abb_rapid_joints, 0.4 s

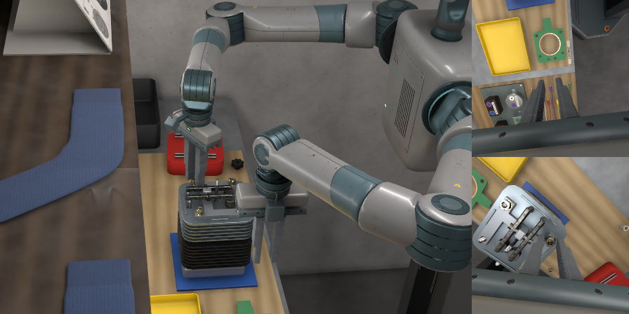R joints 81 23 -86 100 -98 92 44, 587 -56 238, -1 1 -100, 53 -85 -1, 25. L joints 111 62 -108 122 -82 86 -32, 496 337 340, 0 0 -100, -100 0 0, 22. Torso joints 895. Base. Camera 796 1455 1394, -16 -80 -58, -99 15 6
T_ROB_R: MoveAbsJ [81.3,23.2,-85.8,100.0,-97.5,91.7,44.4], vmax, fine, tool0;
T_ROB_R: g_MoveTo 25.1;
T_ROB_L: MoveAbsJ [110.7,62.3,-107.6,122.5,-82.0,85.7,-31.8], vmax, fine, tool0;
T_ROB_L: g_MoveTo 21.8;
Set_torso [895.0];
Set_base [0.0,0.0,0.0];

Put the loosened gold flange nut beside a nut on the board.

T_ROB_R: MoveAbsJ [79.1,22.9,-82.9,100.4,-99.8,94.3,107.3], vmax, fine, tool0;
